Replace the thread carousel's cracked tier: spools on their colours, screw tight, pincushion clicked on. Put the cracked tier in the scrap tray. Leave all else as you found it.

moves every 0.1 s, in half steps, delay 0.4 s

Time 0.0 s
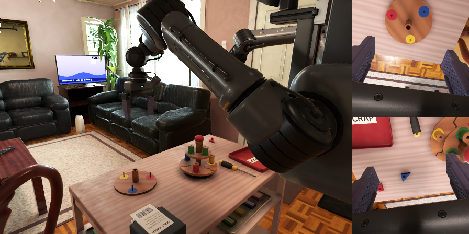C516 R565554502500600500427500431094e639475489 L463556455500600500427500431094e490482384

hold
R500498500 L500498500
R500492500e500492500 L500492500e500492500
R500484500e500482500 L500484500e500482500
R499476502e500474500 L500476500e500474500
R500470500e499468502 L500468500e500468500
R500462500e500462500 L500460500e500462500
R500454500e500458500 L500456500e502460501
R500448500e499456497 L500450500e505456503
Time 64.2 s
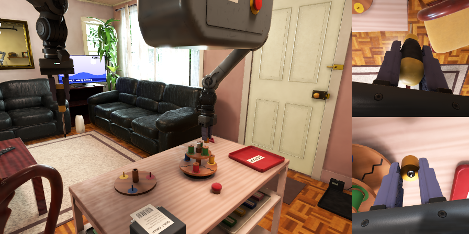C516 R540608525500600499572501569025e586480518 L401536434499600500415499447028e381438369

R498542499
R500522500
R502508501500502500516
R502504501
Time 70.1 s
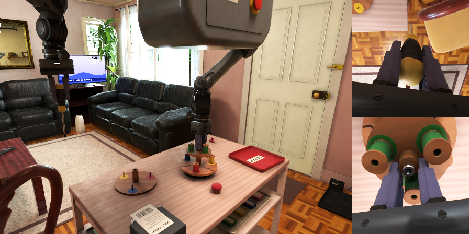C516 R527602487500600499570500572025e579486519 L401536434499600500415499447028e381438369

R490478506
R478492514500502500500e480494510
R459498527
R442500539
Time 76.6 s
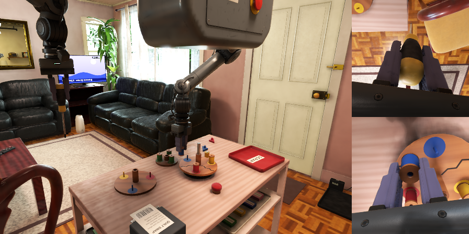C516 R503608491500600500568500574026e559494520 L401536434499600500415499447028e381438369

R419510424500496500500
R420510422500496500500
R419510424500494500500
R421510427
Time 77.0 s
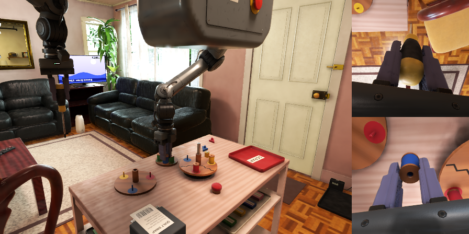C516 R484611474500600500565500576026e539502514 L401536434499600500415499447028e381438370

R427510430500496500500
R442508444
R457506460499498502500
R476504480
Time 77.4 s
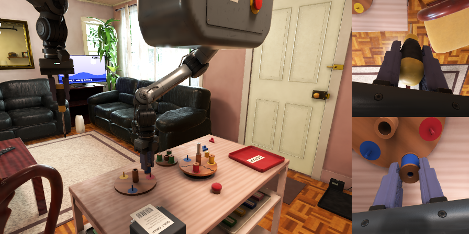C516 R466613457500600500563500578026e519509501 L401536434499600500415499447028e381438370

R491502491
hold
hold
hold
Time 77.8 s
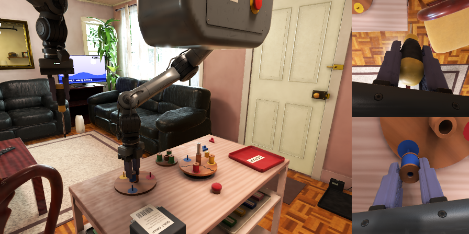C516 R455615446500600499561500579026e507511489 L401536434499600500415499447028e381438369

hold
hold
R501500503
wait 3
R502506501
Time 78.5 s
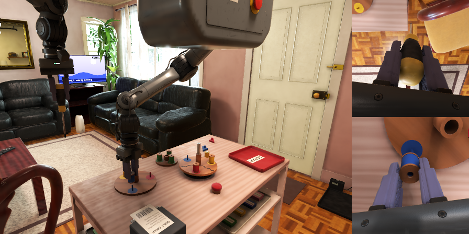C516 R454615446500600499561501579026e506512488 L401536434499600500415499447028e381438369

R502514501501500498500
R503526499
R500534500
R500536500
R500530500
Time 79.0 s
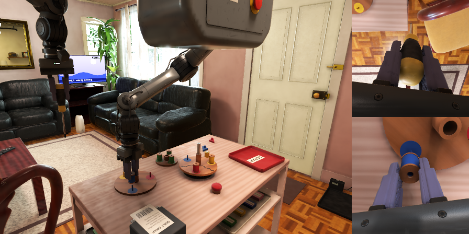C516 R454616446500600499561500579026e506512488 L401536434499600500415499447028e381438369

R500520500
R500512500500500500516
hold
hold
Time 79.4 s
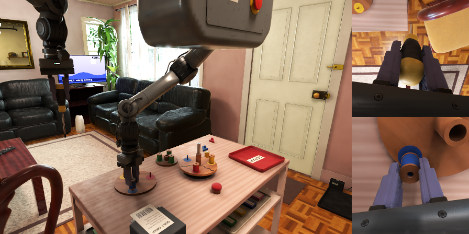C516 R455623446501600500561500579026e505514484 L401536434499600500415499447028e381438369

hold
hold
hold
R500498500
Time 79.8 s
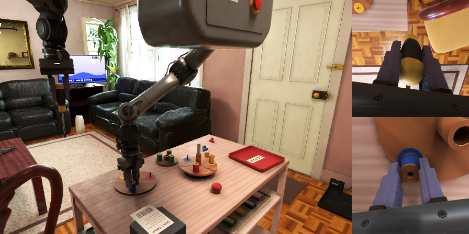C516 R455626446501600500561500579026e505515482 L401536434499600500415499447028e381438369

R500488500
R499472502
R499446502
R501426503500500500503e499472539
R510416507e503466546
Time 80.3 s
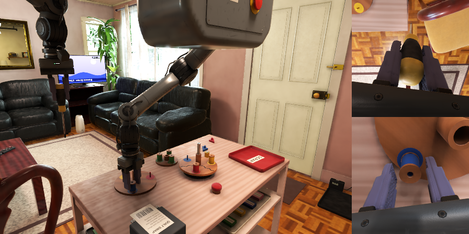C516 R455626446501600500561500579042e505515482 L401536434499600500415499447027e381438369

R523414513
R546416524500498500500
R567426536e539452572
R585450549501496498500e552452573
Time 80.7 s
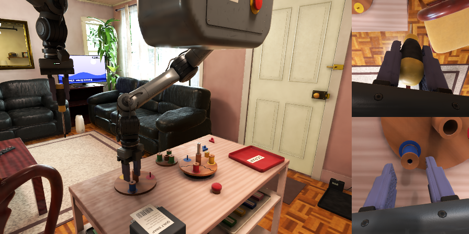C516 R455614446500600500561500579042e506511488 L401536434499600500415500447027e381439369

R594472553e575470566
R603488553499496497500e592480559
R601496552e600480551
R599500553500496500500e606478543
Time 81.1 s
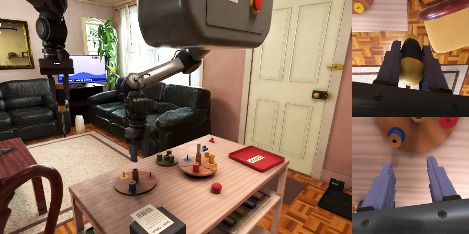C516 R464596451500600500560500580045e512503502 L401536434499600500415500448027e381438369

R599502553e611474537
R599502553500496500500e621478524
R598500555
R600500554500496500500
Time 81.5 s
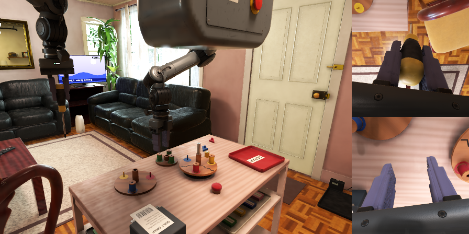C516 R486592463500600500558500581045e531497515 L401536434499600500415500447027e381438369

R598500555
R597502552500498500500
R595502552500496500500
R586506547
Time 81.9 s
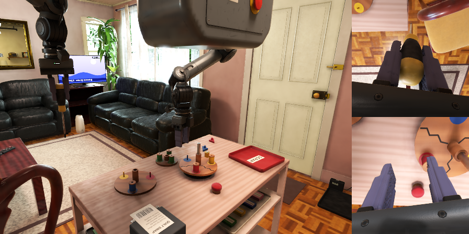C516 R508592475500600500556500583045e557491521 L401536434499600500415500447027e381438369

R572514539500498500500
R548526525500498500500
R526532515
R509536509
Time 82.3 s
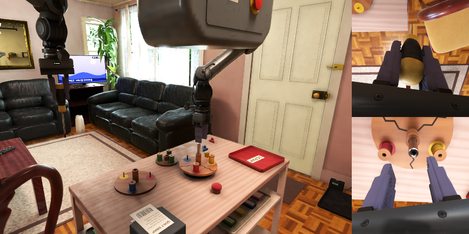C516 R529592487500600500554500584045e584481519 L401536434499600500415500447027e381438369

R504536502
R500536500
R498534499
R498528499e482514505
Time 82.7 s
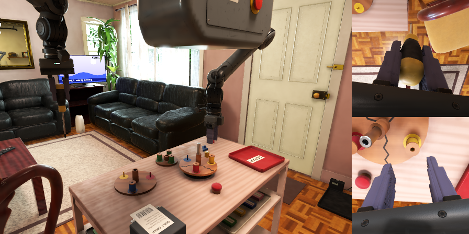C516 R541597493500600500553500585045e594477515 L401536434499600500415499447027e381438369

R500522500
hold
R500502500
R498500499
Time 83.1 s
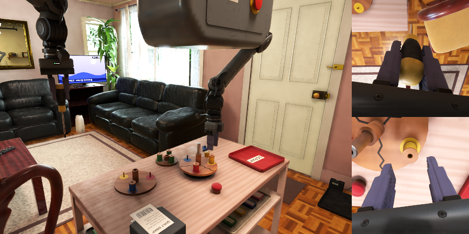C516 R541605494500600500553500585045e591481515 L401536434499600500415499447027e381438369

hold
hold
hold
R500510500
R499522502
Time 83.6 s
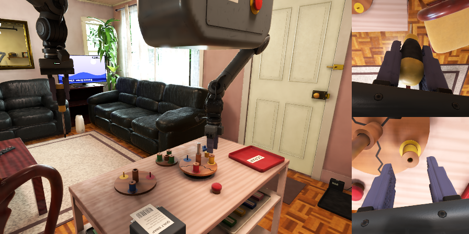C516 R541608494500600500553500585045e589483516 L401536434499600500415499447027e381438369

R500536500
R500544500
R500536500
R500520500500500500474
hold
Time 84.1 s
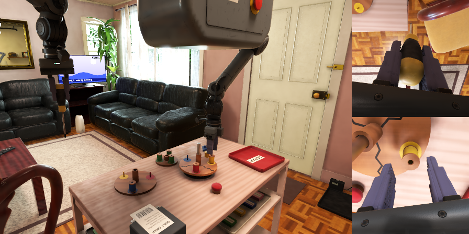C516 R541611494500600500553500585045e588484516 L401536434499600500415499447027e381438369

R500502500
hold
hold
hold
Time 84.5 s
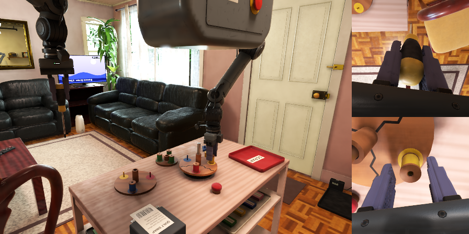C516 R541618494500600500553500585045e584489516 L401536434499600500415499447027e381438369

hold
hold
R500498500500500500490
R500486500500500500490
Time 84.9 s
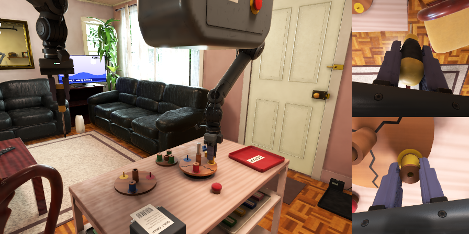C516 R541618494500600500553500585026e584489516 L401536434499600500415499447027e381438369

R500470500500500500490
R499448502
R499428502
R497416501
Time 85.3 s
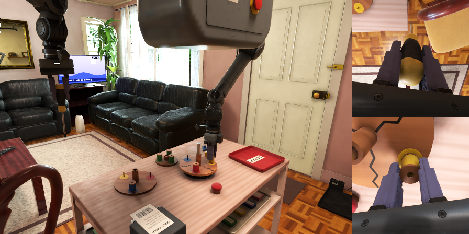C516 R541618494500600500553500585026e584489516 L401536434499600500415499447027e381438369

R492414498
R472420493500502500500
R451430488e477486516
R424454484500504500500e438508528
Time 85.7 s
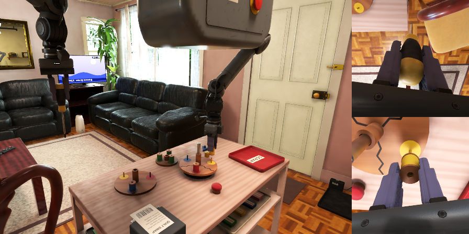C516 R541605494500600500553500585026e590482516 L401536434499600500415500447027e381438369

R405476482500506500500
R394492476498506499500
R390500475498506499500
R389506476501506498500
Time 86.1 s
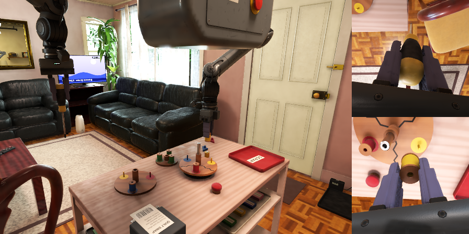C516 R533588492500600501554500584026e592475517 L401536434499600500415499447027e381438369

R389510476500506500500
R389522476500506500500e383532491
R392536476500508500500e386534479
R389544477502508501500e393538469
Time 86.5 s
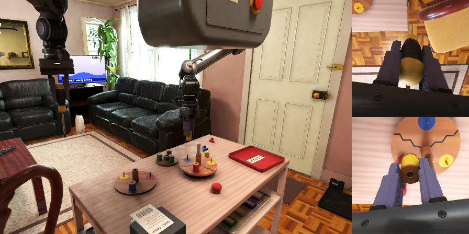C516 R510587487500600500558500582026e569483523 L401536434499600500415499447027e381438370

R390548475502506501500e398538458
R390550475499506502500e402536449
R391550477499506502500
R393550478502506501500
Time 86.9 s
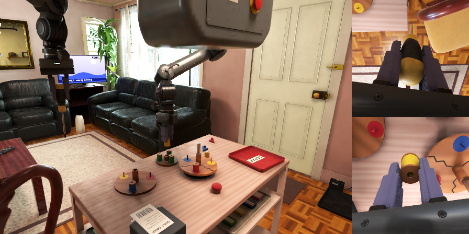C516 R485593482501600500562500578026e543491521 L401536434499600500415499447027e381438370

R394548476502506501500
R407546481500506500500
R425540486
R452528493501502503500
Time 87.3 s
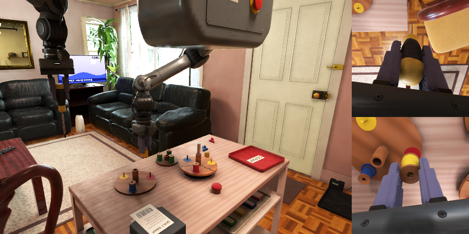C516 R461604476500600500566500575026e520499509 L401536434499600500415499447027e381438370

R475514497501502503500
R493506501
hold
hold
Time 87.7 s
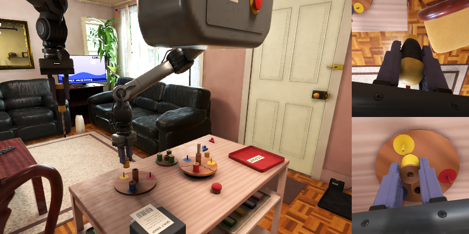C516 R442614472501600500568500573026e502504492 L401536434499600500415499447027e381438370

hold
R499508502
R499516502
R500526500
R499534502
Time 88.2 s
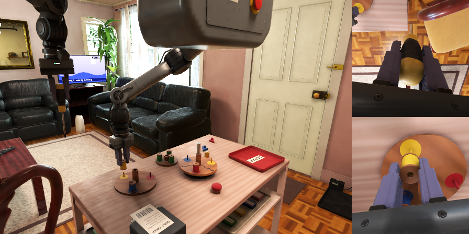C516 R440615472500600500569500573026e499505489 L401536434499600500415499448027e381438369

R499536502500502500500
R500532500
R500522500
R500512500500500500517
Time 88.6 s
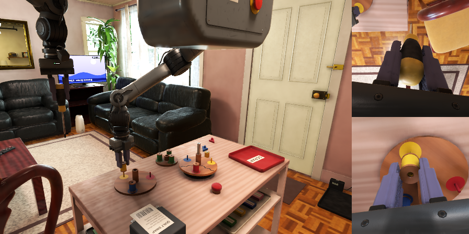C516 R440618472500600500569500573026e499506486 L401536434499600500415499447027e381438369

hold
hold
hold
hold
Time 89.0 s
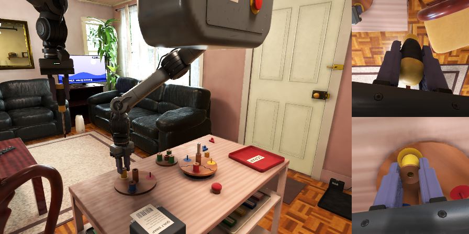C516 R440625472500600500569500572026e497509480 L401536434499600500415499447027e381438369

hold
hold
R500492500
R500482500
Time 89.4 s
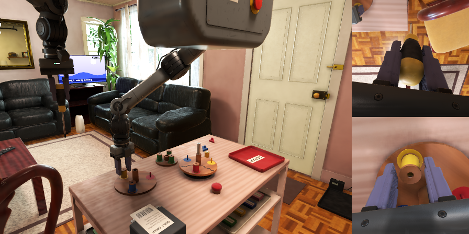C516 R440626472500600500569500572043e497509479 L401536434499600500415499447027e381438369

R499470502
R502458501
R513450502
R528452502
